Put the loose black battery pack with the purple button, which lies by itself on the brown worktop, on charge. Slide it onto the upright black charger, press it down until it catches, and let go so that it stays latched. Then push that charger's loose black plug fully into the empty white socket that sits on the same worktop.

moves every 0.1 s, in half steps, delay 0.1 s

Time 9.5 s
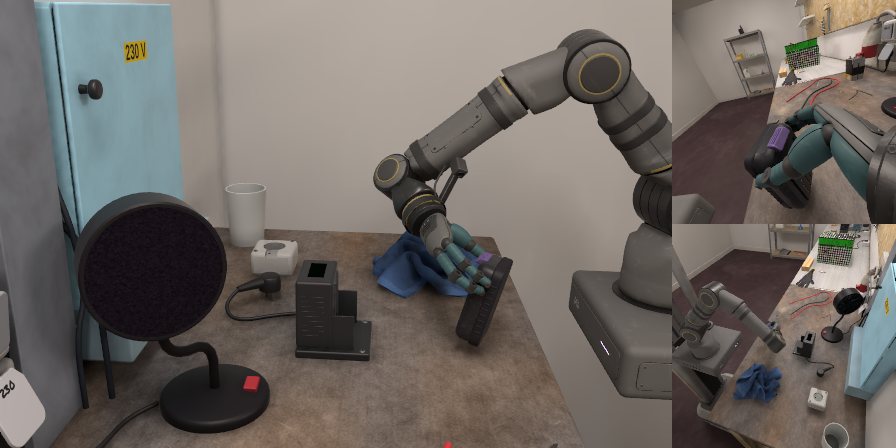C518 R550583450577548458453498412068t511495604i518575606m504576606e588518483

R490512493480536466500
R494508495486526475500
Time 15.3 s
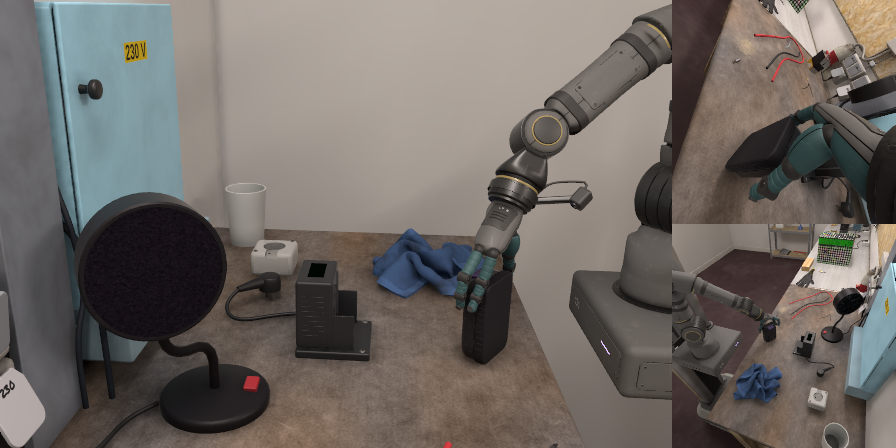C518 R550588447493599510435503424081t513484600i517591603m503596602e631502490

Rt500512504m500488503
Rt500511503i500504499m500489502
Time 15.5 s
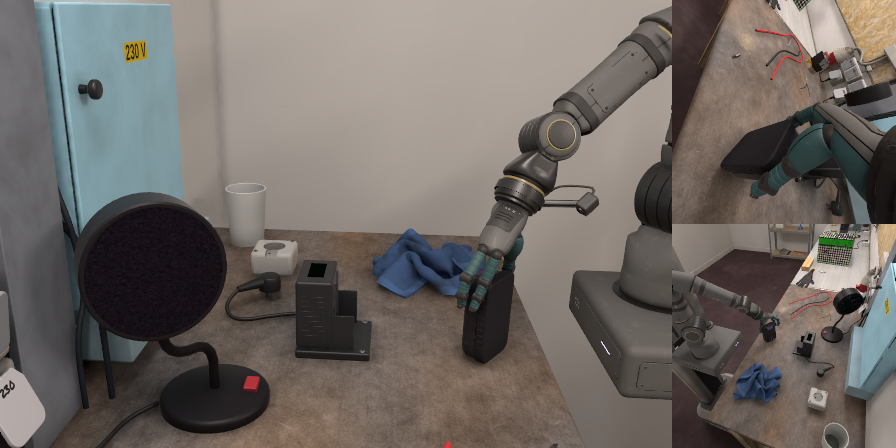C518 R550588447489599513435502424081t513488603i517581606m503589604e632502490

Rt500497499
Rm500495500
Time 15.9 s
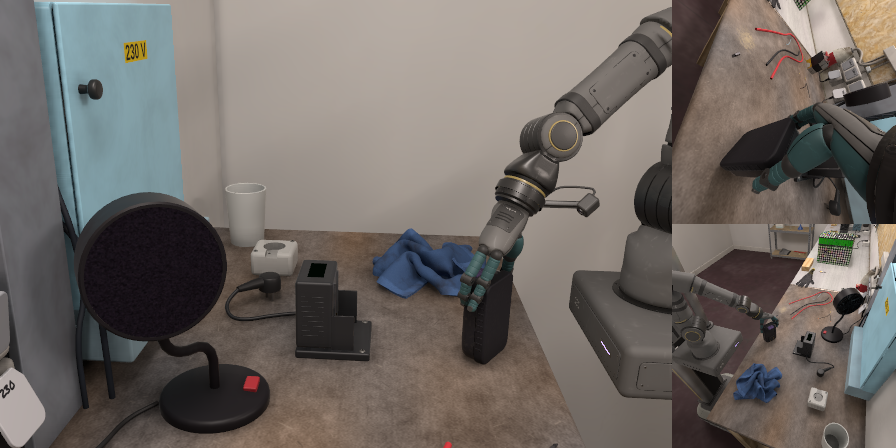C518 R550588447488598513435502424081t512490603i517588605m503580605e633502490

Rt500516503i500493502m500498500
Rt501537503i500480504m500492500
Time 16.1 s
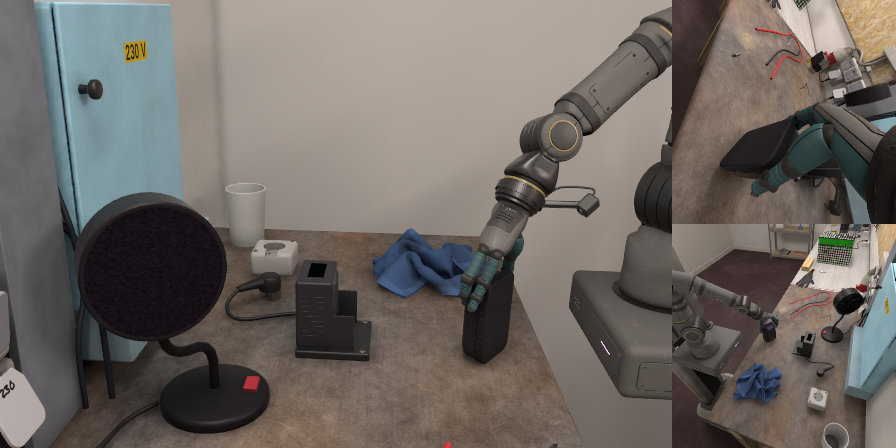C518 R550588447488598513435503424081t512488603i517588605m504578606e633502490

Rt500503501i500496500m500500499
Rt500510502i500497501m500494500
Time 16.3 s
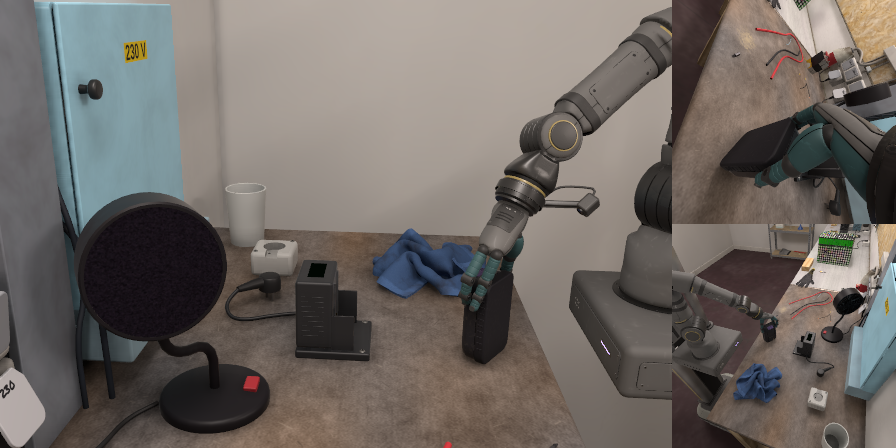C518 R550588447488598513435503424071t512497605i517582606m504579606e633502490

Rt502531500i499484502m500487499
Rt504553494i499471501m500482498
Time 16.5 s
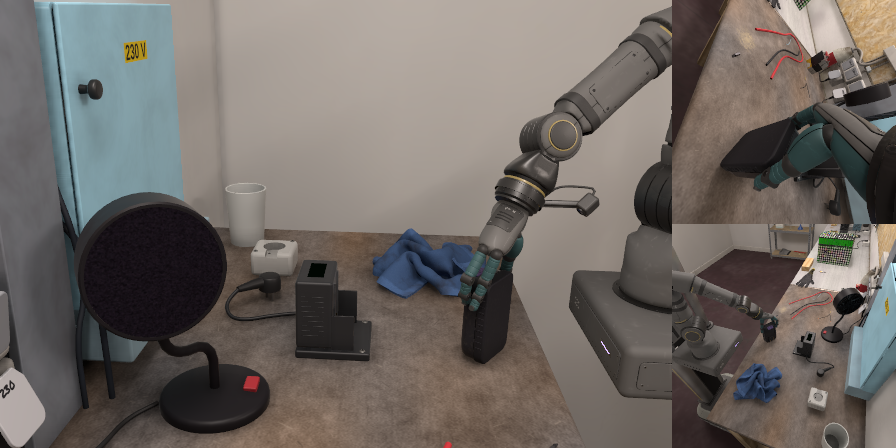C518 R550588447488598513435503424074t512494604i517582606m503578605e633502490

Rt504554491i499468500m500480497
Rt504551490m500478496
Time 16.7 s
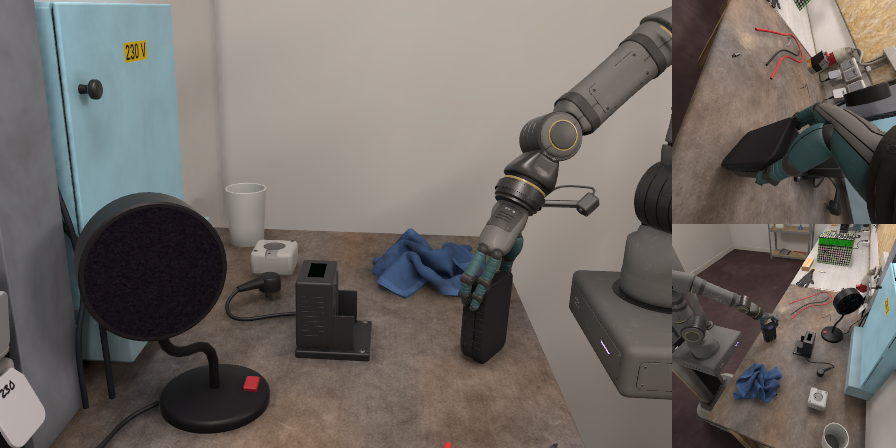C518 R550587447488598513435503424068t512499605i517579607m503578605e633502490

hold
hold
R499492502
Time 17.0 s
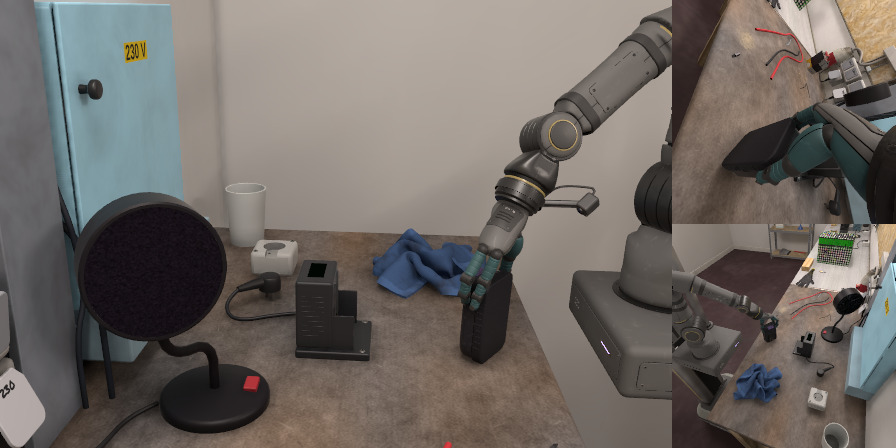C518 R550587447488598513435503424067t512499605i516579607m503578605e633502490

R493482503500498500500
R482464504500492500500
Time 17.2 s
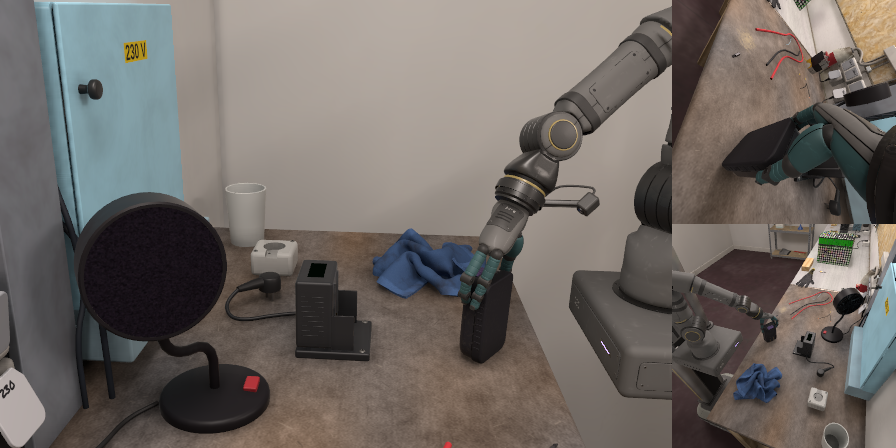C518 R550587447489598513435503424067t513499605i516579607m503578605e633502490

R468446507499486502500
R451430509499478502500
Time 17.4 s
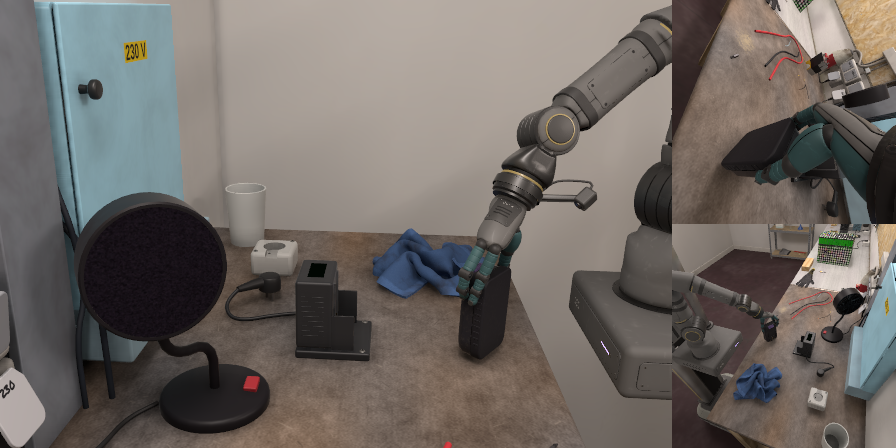C518 R549585447488598513437503423067t513499605i516579607m503578605e633502491

R435418512499472502500
R419414516497466500500
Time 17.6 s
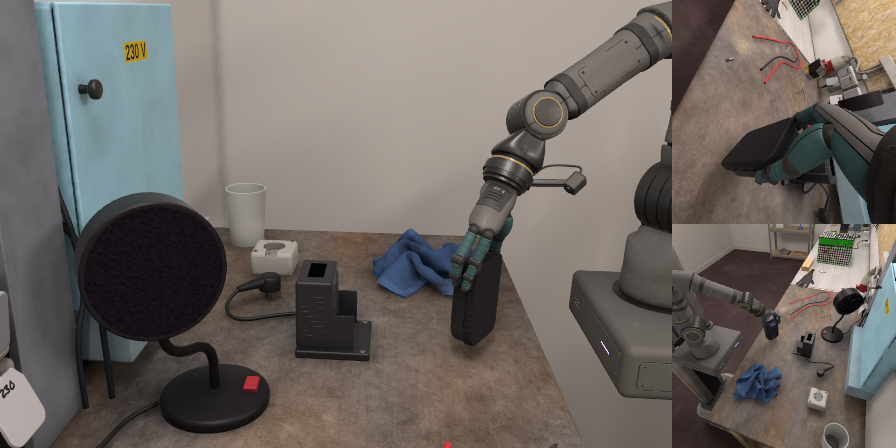C518 R545580448487598512441502419067t513499605i516579607m503578605e632502491

R408418518497462500500t501551490
R400426519497458500500
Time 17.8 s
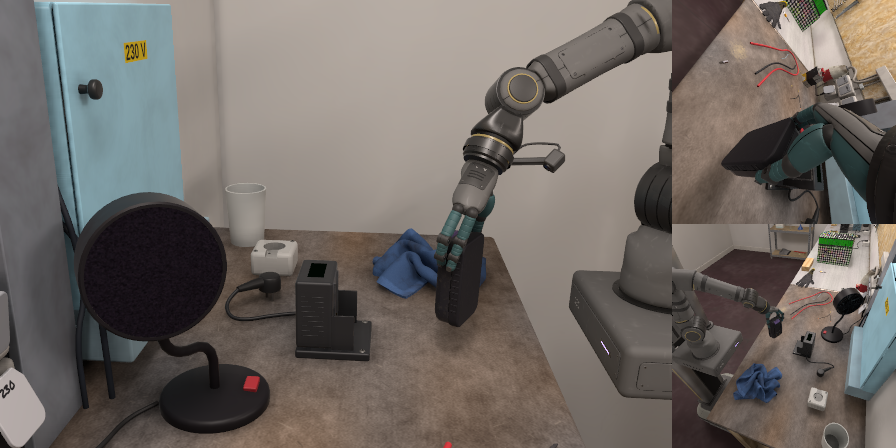C518 R539573449486599510449502414067t513499605i516579607m503578605e629502490

R394436520499456502500
R389448521499456502500
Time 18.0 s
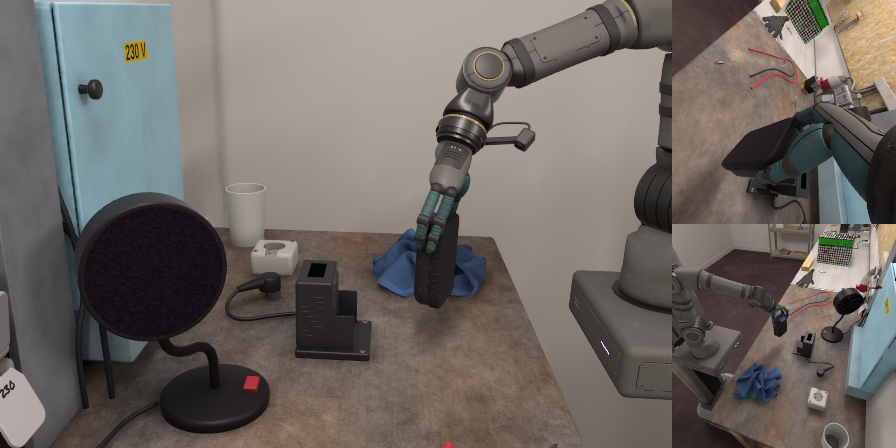C518 R531567450486599508459502409067t512499605i516579607m503578605e622502487

R388458522498458503500
R394466520498462503500
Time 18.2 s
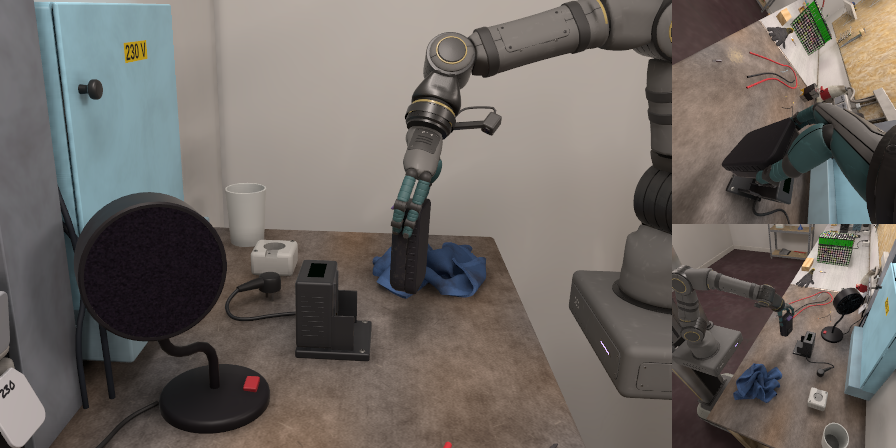C518 R522563452485599506471502404067t512499605i516579607m503578605e614504484

R407472519498466503500
R431480514499474502500
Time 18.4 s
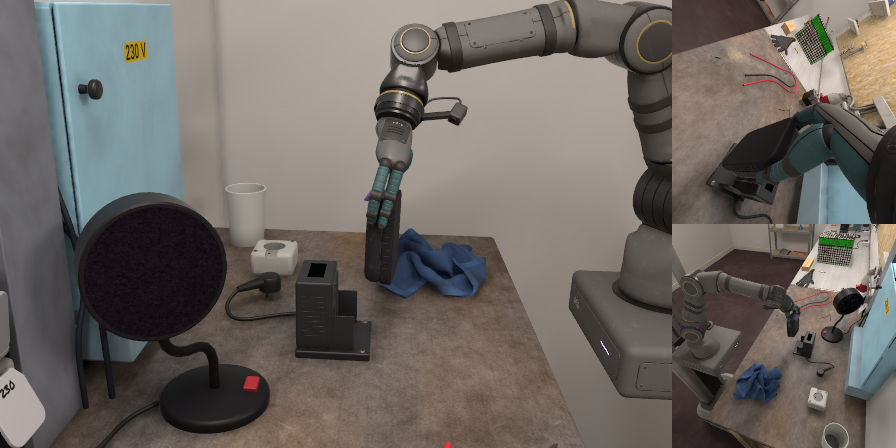C518 R516562453484599505478501402067t512499605i516579607m503578605e604508481

R451486509499482502500
R473490507499490502500
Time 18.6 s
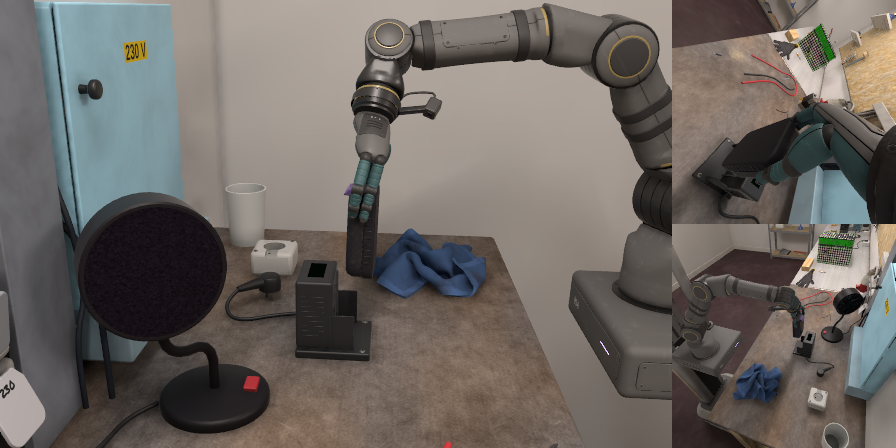C518 R508560454483599503488501401067t512499605i516579607m503578605e595513481

R486492505499494502500
hold
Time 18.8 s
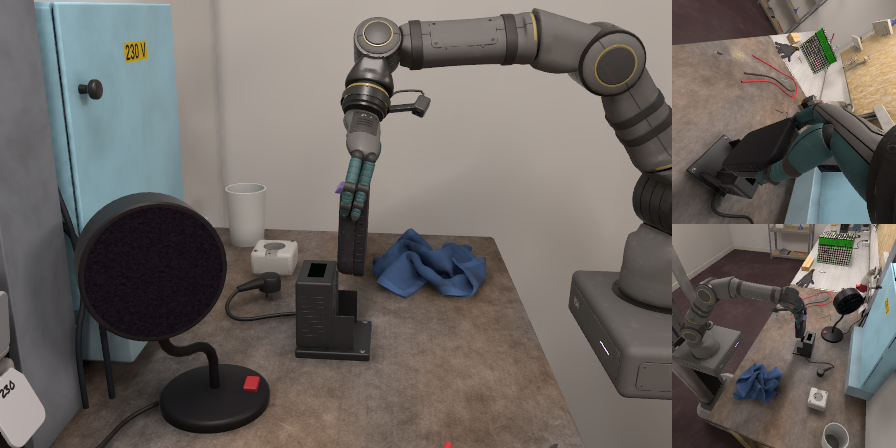C518 R506559454483599502491500400067t512499605i516579607m503578605e592515481

hold
hold
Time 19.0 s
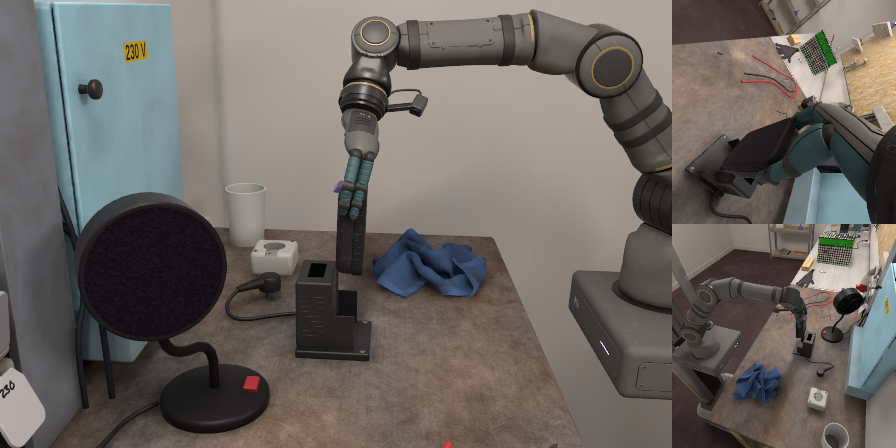C518 R505559454483598501492500400067t512499605i516579607m503578605e591516481

hold
R497504500501502498500
R496512499502502497500
R494528501504502495500
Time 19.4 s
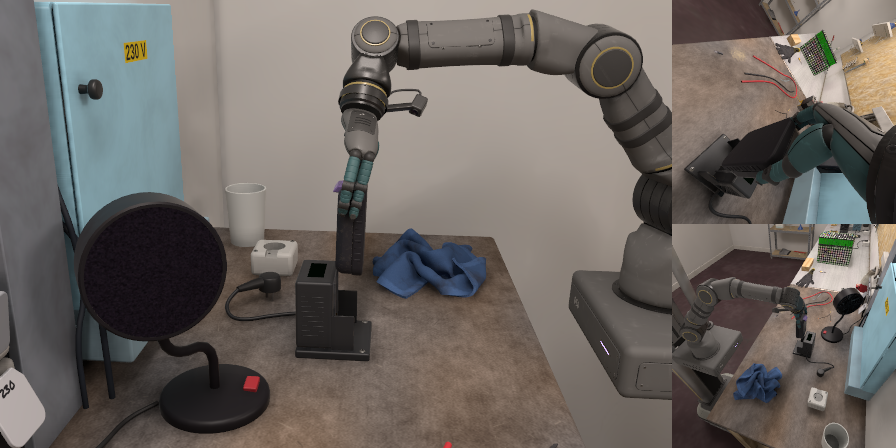C518 R505559454483598502492500400067t512499605i516579607m503578605e591516481

R494542501
R497556500
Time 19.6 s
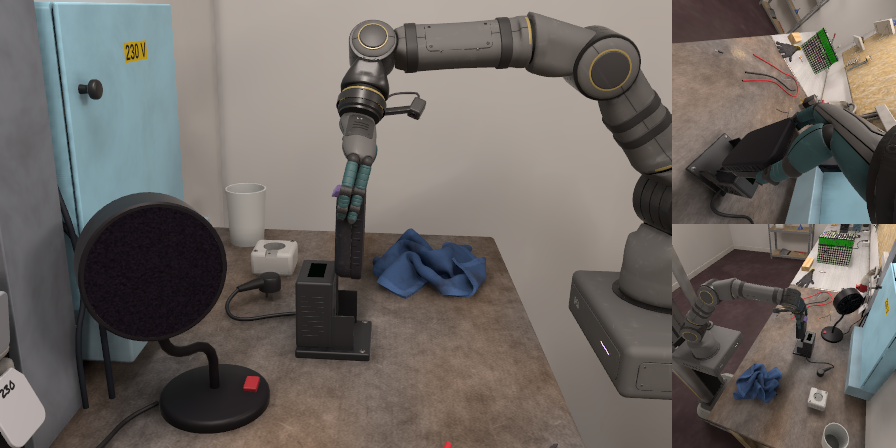C518 R505561454484599503491501400067t512499605i516579607m503578605e590517481

R499566502t501550491i501471500m501478497e494506491
R499572502
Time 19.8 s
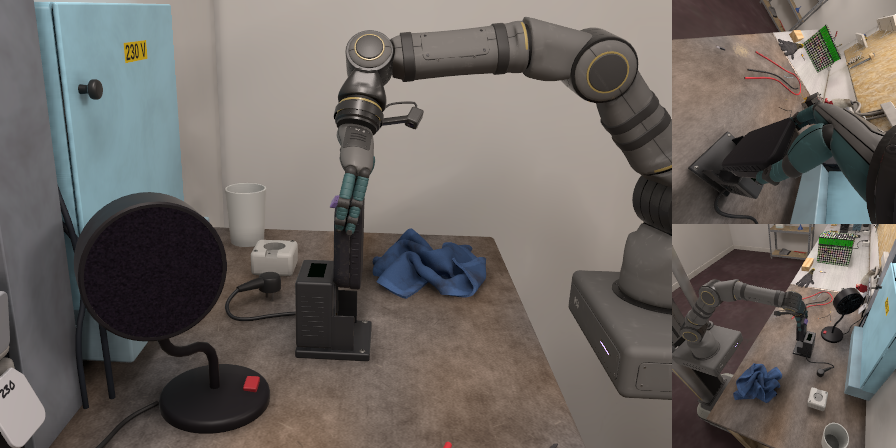C518 R504565454485599503491502400067t512499605i516579607m503578605e589517481

R499572502
R499566502
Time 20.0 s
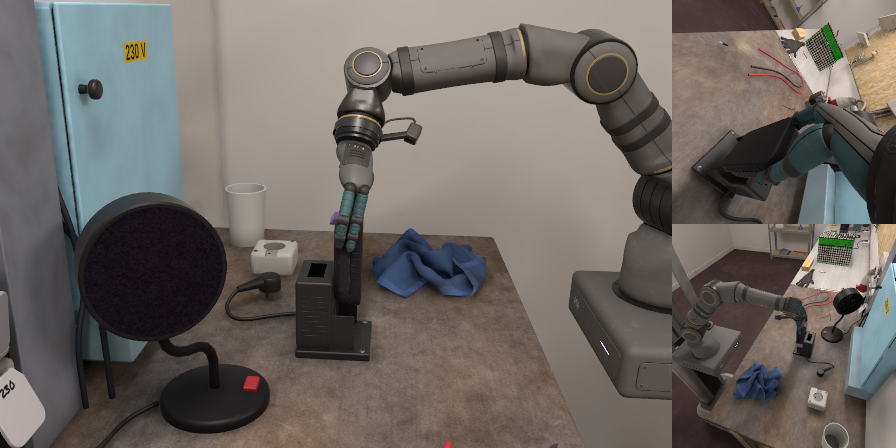C518 R504570454485599503491502400068t511499605i518579607m503578605e589518480

R500558503
R500550503
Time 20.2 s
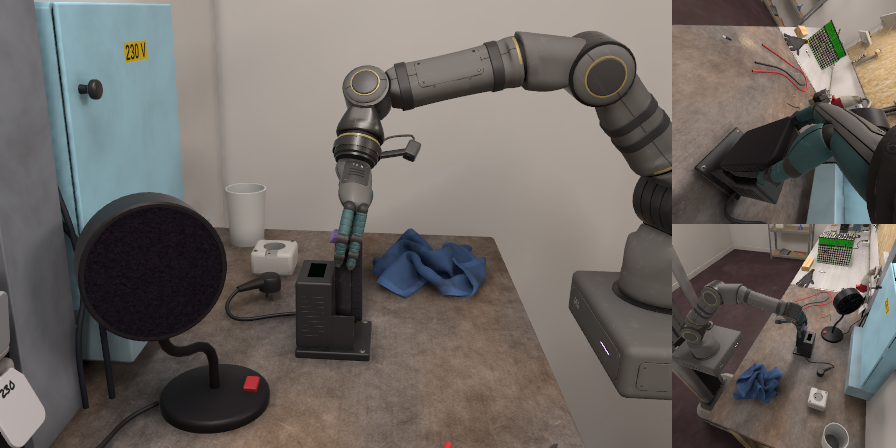C518 R504576454485599503491502400067t511499605i519579607m503578606e588519479

R500542503
R499536502t504550491
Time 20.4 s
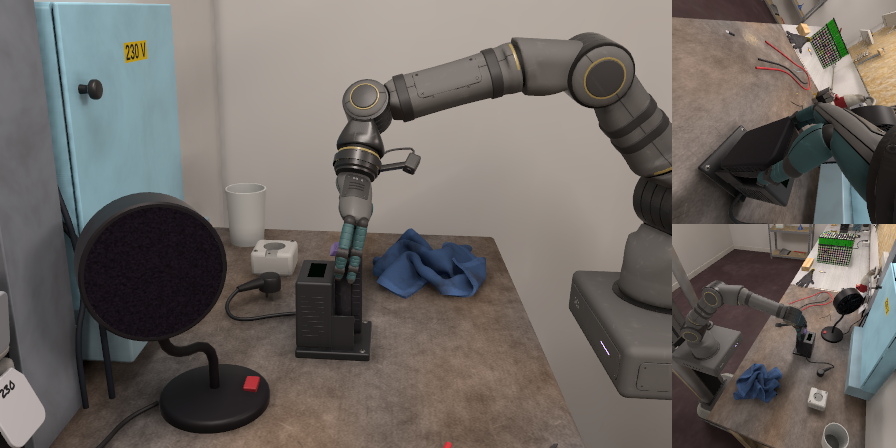C518 R504581454485599503491502400067t511499605i519579607m503578606e587519479

R499532502
R499528502
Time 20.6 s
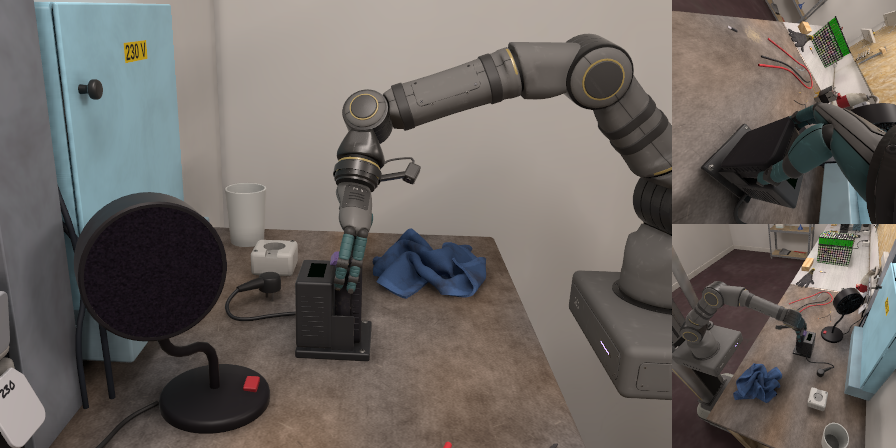C518 R504584454485599503490502400067t511499605i519579607m503578606e587519479

R499532502
Rt505552490i498470499m501481497
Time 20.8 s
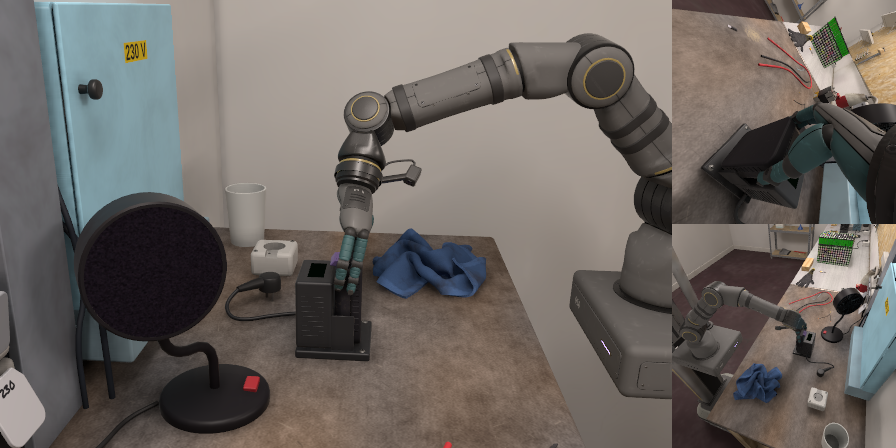C518 R504584454484599503490501400067t511499605i519579607m503578606e587519479

hold
hold
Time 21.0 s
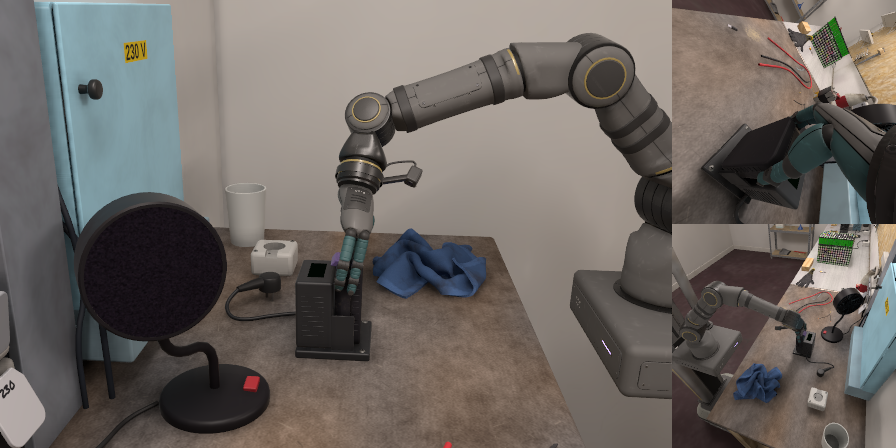C518 R505585454483599503490501400067t511499605i519579607m503578605e587519479

hold
R496532502
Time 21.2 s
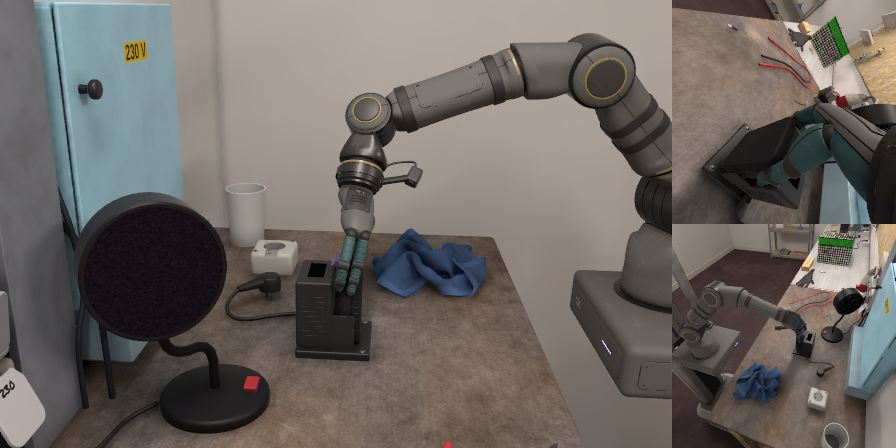C518 R505585454483599503490501400067t511499605i518579607m502578605e587519479

R496532502
R497536500
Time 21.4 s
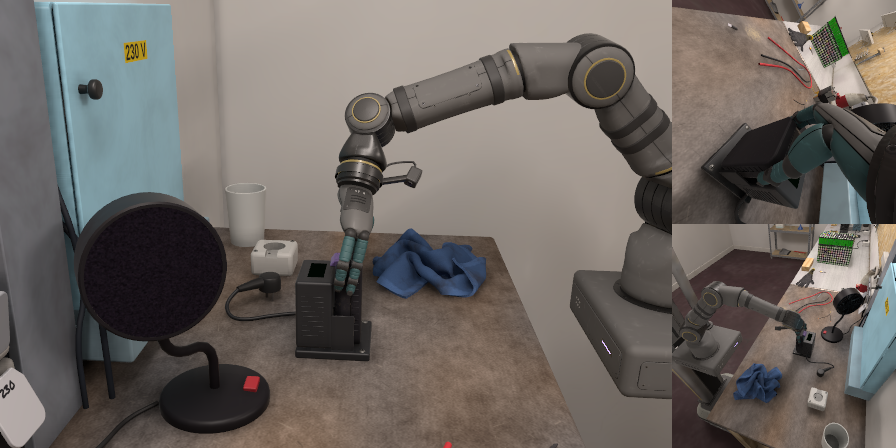C518 R504585454483599503490501400067t510499605i518579607m502578605e587520479

R497538500
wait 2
R497524500
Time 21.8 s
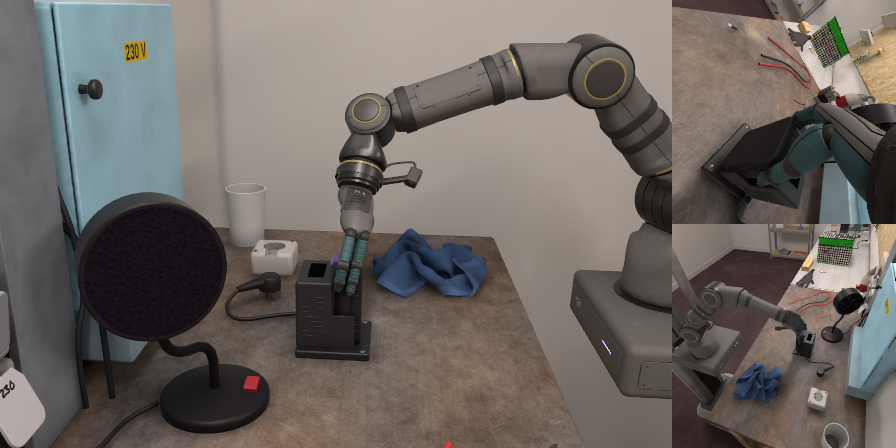C518 R504585454483599503490501400067t510499605i518579607m502578605e587520479

R497512500
R499498502
R499488502
